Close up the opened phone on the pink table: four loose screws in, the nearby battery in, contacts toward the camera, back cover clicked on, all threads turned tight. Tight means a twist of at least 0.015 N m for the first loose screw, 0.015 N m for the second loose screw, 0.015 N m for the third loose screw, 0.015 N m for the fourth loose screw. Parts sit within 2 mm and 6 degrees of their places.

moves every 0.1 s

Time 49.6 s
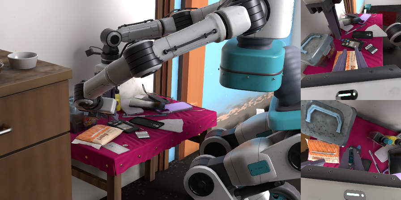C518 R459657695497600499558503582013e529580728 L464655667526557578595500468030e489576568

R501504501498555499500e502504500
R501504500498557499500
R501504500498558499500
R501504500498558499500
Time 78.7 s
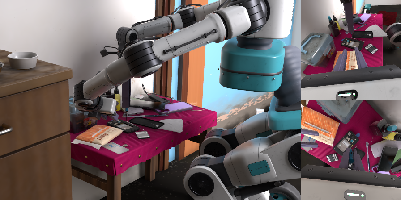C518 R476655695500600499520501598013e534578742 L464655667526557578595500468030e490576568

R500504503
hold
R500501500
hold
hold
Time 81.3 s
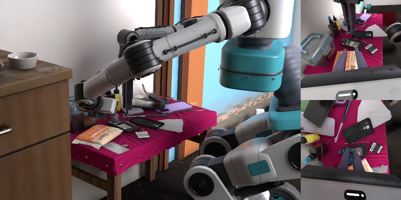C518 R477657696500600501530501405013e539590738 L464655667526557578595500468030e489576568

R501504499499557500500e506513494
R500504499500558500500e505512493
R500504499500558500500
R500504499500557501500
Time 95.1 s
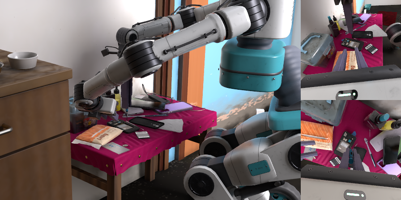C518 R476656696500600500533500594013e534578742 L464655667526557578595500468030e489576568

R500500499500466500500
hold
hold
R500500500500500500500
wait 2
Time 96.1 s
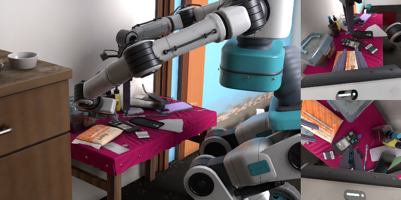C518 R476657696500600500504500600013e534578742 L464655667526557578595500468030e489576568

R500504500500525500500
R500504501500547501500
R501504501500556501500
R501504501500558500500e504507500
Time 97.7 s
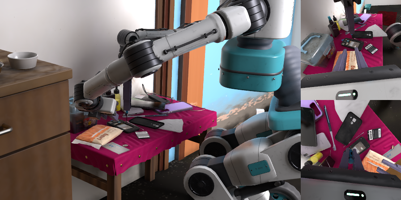C518 R477657695500600500475500403013e540594736 L464655667526557578595500468030e489576568

R501503500500559500500
R500503500499559500500
R500503500499559500500
R500503500500559500500
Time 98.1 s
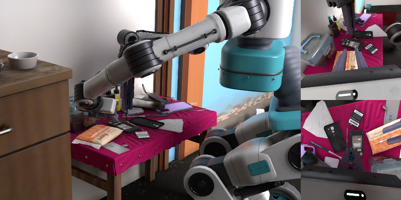C518 R476657695500600500409500458013e542599731 L464655667526557578595500468030e489576568

R500503500500559500500e505511488
R501503500500551500500
R501499500500510500500
R501494500500467499500
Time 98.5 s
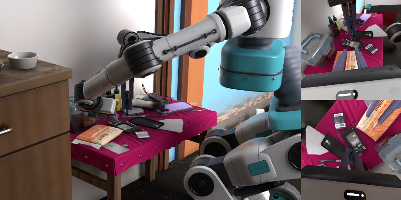C518 R477657695500600501400500494013e543602728 L463655667526557578595500468030e489576568

R501494501499447499500
R501497500499443500500e495486515
R501500500500443500500
R500500501500443500500
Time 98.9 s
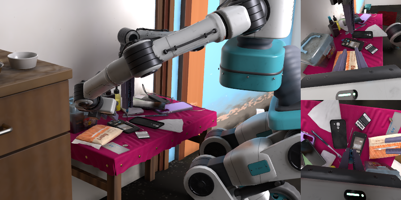C518 R477656695500600500439500420013e541596733 L463655667526557578595500468030e490576568

R500500501500443499500
R500499501500447500500
R501500500500467500500
hold
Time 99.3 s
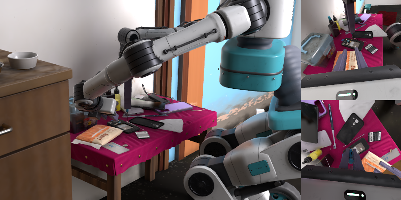C518 R477656696500600500497500400013e540593737 L464655667526557578595500468030e490576568

R500500500
hold
hold
R499502500
R499505499
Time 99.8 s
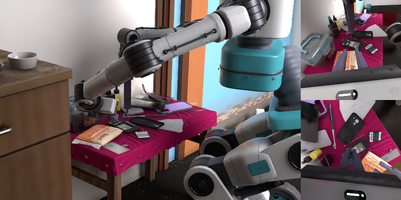C518 R477656696500600500496500400013e540593736 L464655667526557578595500468030e490576568

R500508499
R500508499500503500500
R500506499499523500500
R500506499499545500500e504509495
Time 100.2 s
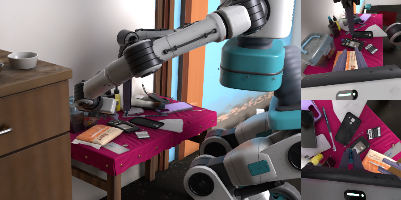C518 R477657695500600500473500404013e540594735 L464655667526557578595500468030e490576568

R500506499500555500500e505511494
R500506499500558500500e506513491
R500506499499558501500
R500506499499557501500
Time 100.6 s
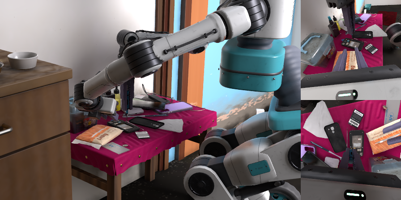C518 R477657695500600500409500458013e541598731 L464655667526557578595500468030e489576568

R499506499499557501500
R499506499499554500500
R499506499499534500500
R500505499500508501500
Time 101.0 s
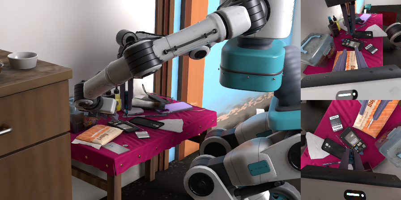C518 R476657695501600500401501517013e543602726 L464655667526557578595500468030e489576568

R501504500500478501500e500496509
R501502500499456500500e498491515
R501498500499449500500
R501494500500450500500
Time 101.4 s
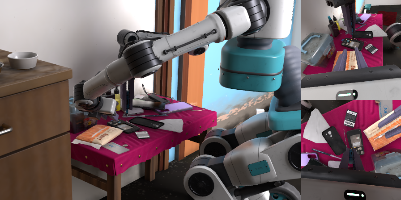C518 R477657695500600500410500456013e542600730 L464655667526557578595500468030e489576568

R500494501500451500500
R500498501500455500500
R500500501500473500500
R500500500500491500500
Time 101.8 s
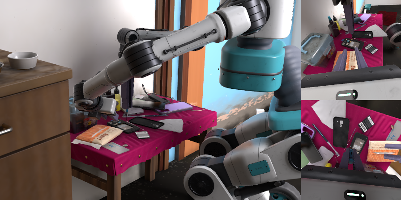C518 R477656695500600500444500417013e541596734 L464655667526557578595500468030e489576568

hold
hold
R501502500
R501505500
R500507500
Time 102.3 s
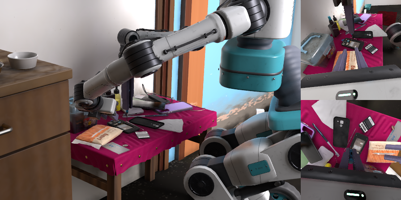C518 R477657695500600500444500417013e541596734 L463655667526557578595500468030e489576568

R500507500500504500500
R500506499500523500500e502504497
R499506499499543500500
R499506499499553500500
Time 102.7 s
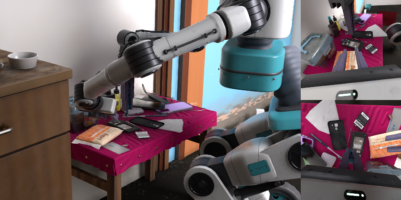C518 R477657695501600500420501440013e541598732 L464655667526557578595500468030e490576568

R499506499500555501500
R499506499500555501500
R499506500499551501500
R499506500499532501500e504506495
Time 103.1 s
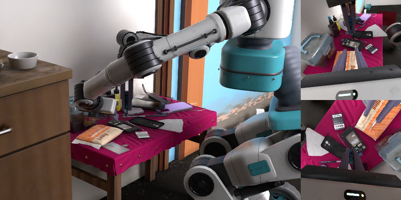C518 R476657695501600500401500515013e543603726 L464655667526557578595500468030e489576568

R500505500500508500500
R500504500499478500500
R501502499499455501500
R501498500499447501500
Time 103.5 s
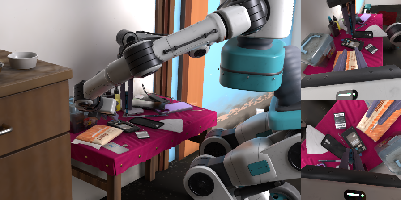C518 R476657695500600500400500490013e543601728 L464655667526557578595500468030e490576568

R501494500500446500500
R501494500500447500500
R501497500500451500500e495488512
R501500501500470500500
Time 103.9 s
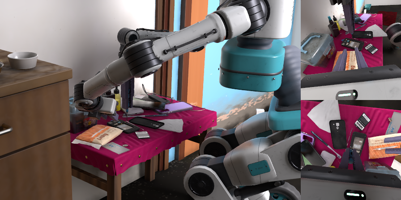C518 R477656695500600500437500422013e541596734 L464655667526557578595500468030e489576568

R500500500499490499500
R500500500
R500500500500500500500
hold
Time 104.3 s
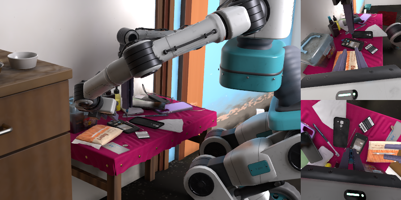C518 R477656695500600500444500417013e540595734 L464655667526557578595500468030e489576568

R500500500500499500500
R501499501500492500500
R502498501500483500500
R504496501500469500500
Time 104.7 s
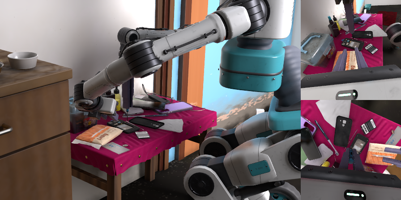C518 R477655695500600500456500410013e540595735 L463655667526557578595500468030e489576568

R505495501500457500500
R505494501500451500500
R506494501500448500500
R508495501500447500500e499487513
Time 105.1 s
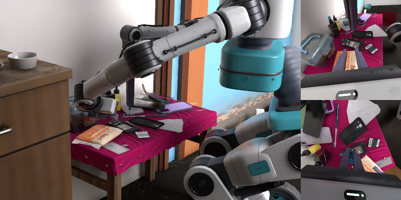C518 R480653696500600500526500403013e540591740 L464655667526557578595500468030e489576568

R509497502500447500500
R510498502500446500500
R511499502500446499500
R511500501500447500500
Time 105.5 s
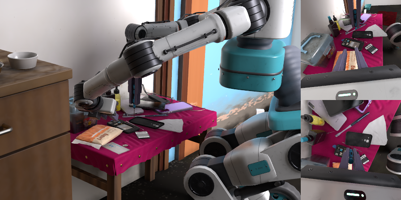C518 R484652697500600500588500453013e541586746 L464655667526557578595500468030e489576568

R512500501500447500500
R512501502500446500500
R513501501500446499500
R514502501500447499500
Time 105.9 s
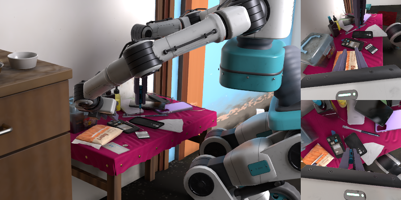C518 R490652697500600500595500532013e543583750 L464655667526557578595500468030e489576568

R514502500500447500500e503489511
R515503500500449500500
R514503500500452500500
R511505501500461499500
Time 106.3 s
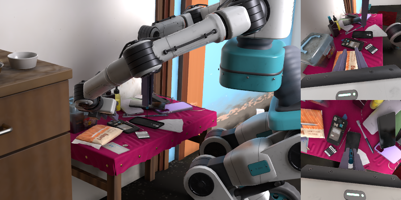C518 R496654697500600501545500589013e544579754 L464655667526557578595500468030e489576568

R508506500499472499500
R506508500500482500500
R504508500500489500500
R502507500500494500500
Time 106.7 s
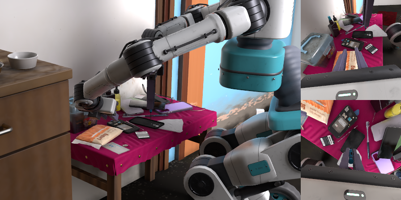C518 R499657697500600500515500599013e545579755 L464655667526557578595500468030e489576568

R501505500500497500500
R501502500
hold
hold
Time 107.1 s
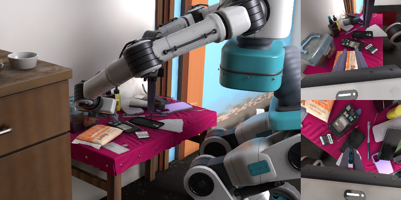C518 R499658697500600500512500599013e545580755 L464655667526557578595500468030e489576568

hold
R500497500
R499494499
R496491495
R492489491500499500500
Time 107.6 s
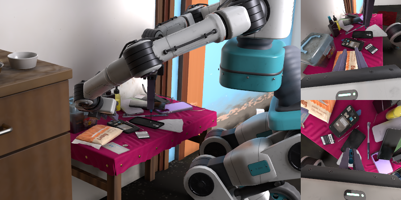C518 R498656696500600500512500599013e544579755 L464655667526557578595500468030e489576568

R486491485
R482495478
R479497474
R478498474
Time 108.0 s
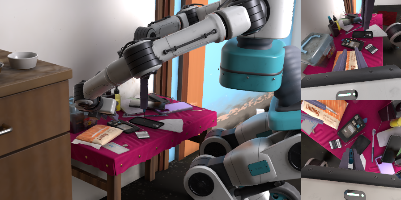C518 R491653687501600500512500599013e537578746 L464655667526557578595500468030e489576568

R479499475
R481501477
R484503482
R488505487
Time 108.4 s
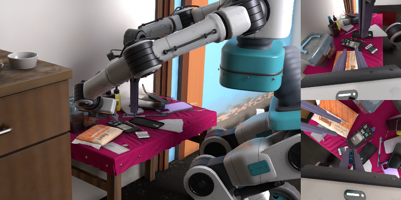C518 R483653678500600500512500599013e530579735 L464655667526557578595500468030e489576568

R493505492
R497504495
hold
hold
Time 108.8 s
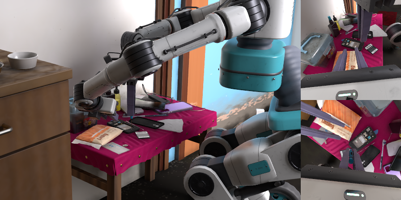C518 R481655675500600500512500599013e529579732 L464655667526557578595500468030e489576568

R500500500
hold
hold
R499502501
R499504502
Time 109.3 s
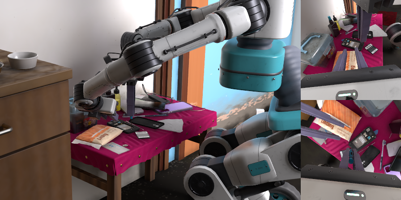C518 R480656676500600500511500599013e530579732 L464655667526557578595500468030e489576568

R499503501
R499502501
R500501500
hold
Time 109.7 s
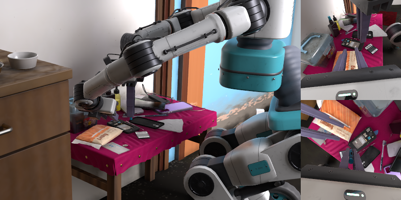C518 R480656676500600500511500599013e530580732 L464655667526557578595500468030e489576568

hold
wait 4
R500500500500500499500
R500501500
R500502500
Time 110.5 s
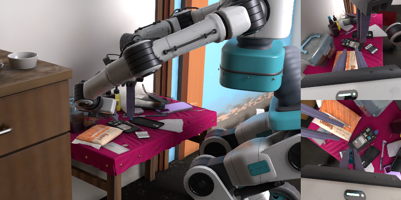C518 R480657676501600500512500599013e530580731 L464655667526557578595500468030e489576568

R500502500
hold
hold
R501500499500500502500
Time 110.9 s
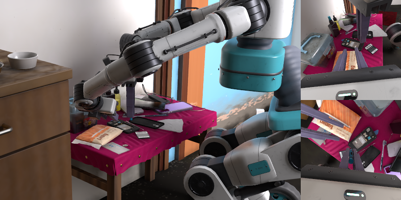C518 R480657676501600500512500599013e530580731 L464655667526557578595500468030e489576568

R501498499501500503500
hold
hold
R500501500
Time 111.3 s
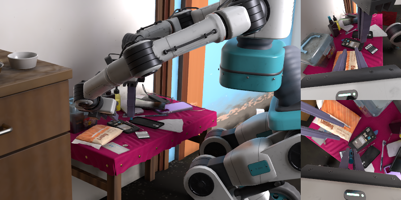C518 R481656676498600501512499599013e530580732 L464655667526557578595500468030e489576568

R500503500
hold
hold
hold
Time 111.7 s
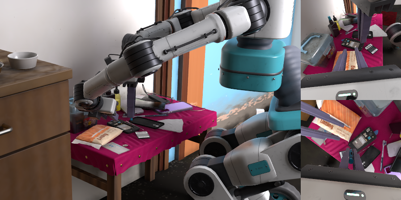C518 R481657676498600501512499599013e530580732 L464655667526557578595500468030e489576568

R500500501499500499500
R500498501
R500498500499500499500
hold
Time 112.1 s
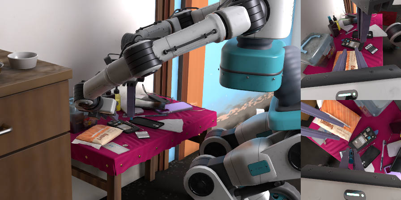C518 R481656676500600500512500599013e530580732 L464655667526557578595500468030e489576568

R499501500
R500503500
R500503500
hold
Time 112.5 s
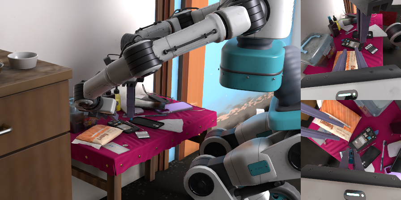C518 R480657676500600500512500599013e530580732 L464655667526557578595500468030e489576568

hold
R500500500
R500498500501500500500
hold
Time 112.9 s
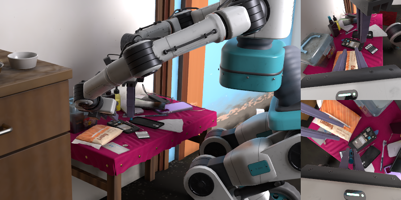C518 R480657676500600500512500599013e530580732 L464655667526557578595500468030e489576568

hold
R500501500
R500503499
hold
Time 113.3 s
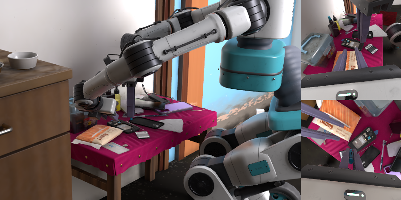C518 R480657676500600501512499599013e530580731 L464655667526557578595500468030e489576568

R500501500
hold
hold
R500502500
R500503501499504500500
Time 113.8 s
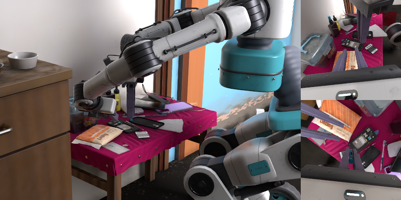C518 R480657676500600500512500599013e530580731 L464655667526557578595500468030e489576568

R500504501499524500500
R501504501500546500500e503506500
R501504501500555500500
R501504502500557500500
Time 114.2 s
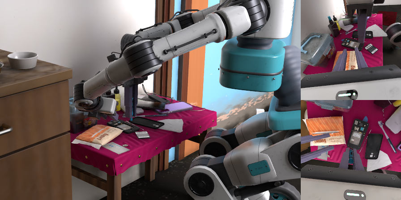C518 R480657676500600500571500570013e531582731 L464655667526557578595500468030e490576568

R502504501500558500500
R502504501500558500500
R502504501500557500500
R502504500500557499500
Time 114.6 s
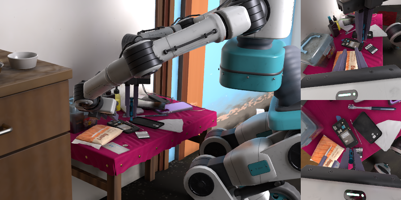C518 R481657676499600500600501492013e533588731 L464655667526557578595500468030e490576568

R502504500500558499500
R502504500499558500500e506512496
R502504499499557500500e506511496
R501504499500557499500
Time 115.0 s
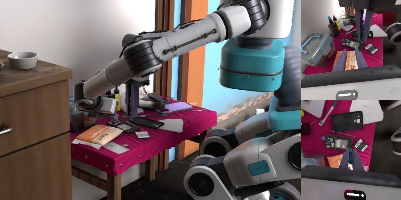C518 R481657676499600500558500419013e536592729 L464655667526557578595500468030e490576568

R501504499500558499500
R501504499499558500500
R501504499499557500500
R500504499499557500500
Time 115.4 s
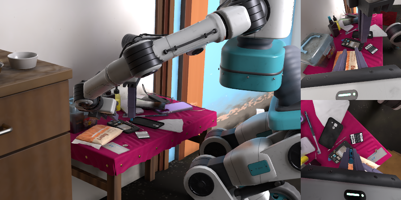C518 R481657676500600500476500403013e538598724 L464655667526557578595500468030e490576568

R500504499500558500500
R500504499500558500500e508513488
R500504499500558500500e508512488
R500504500499557500500e509512487
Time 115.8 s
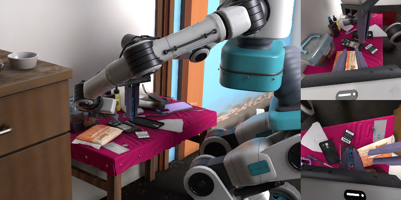C518 R481657675500600500410500456013e541603718 L464655667526557578595500468030e489576568

R500504500499557500500e510512485
R500503500500550500500e508510486
R500499500500509500500
R501495500500465500500
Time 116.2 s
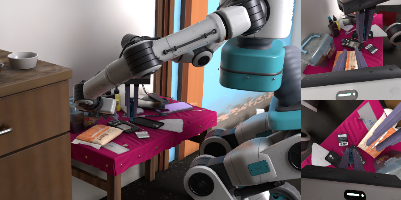C518 R481657675500600500400500490013e544606714 L464655667526557578595500468030e489576568

R501494500500445500500
R501497500500442500500
R501500501500441500500
R501500501500441500500e492486516
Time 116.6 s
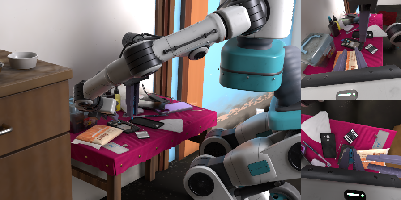C518 R482656675499600500445500416013e540602721 L464655667526557578595500468030e489576568

R500500501500441500500
R500500502500441499500
R500500501500442499500
R500500501500442500500
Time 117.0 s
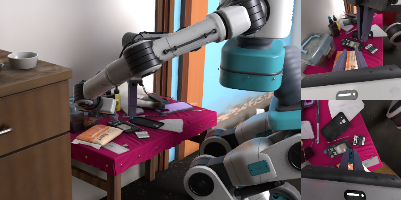C518 R482656676500600500531500405013e537596726 L463655667526557578595500468030e490576568

R499500501500441500500
R499499501500441500500
R499500501500441500500
R499500501500441500500e493485507
